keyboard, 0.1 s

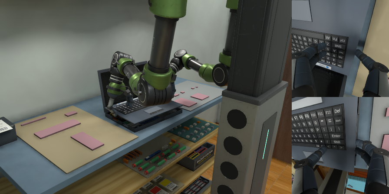R 102 523 1365, -22 95 -21, 70 30 65, 70, tips 0 -44 146, 12 44 146, -12 44 146. L -104 525 1203, 21 96 20, -70 29 -65, 71, tips 0 45 144, 12 -43 145, -12 -43 145. Base. Camera 1441, 1 36 93, 100 -2 0

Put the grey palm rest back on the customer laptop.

R> x15 L> d1 f1 x15
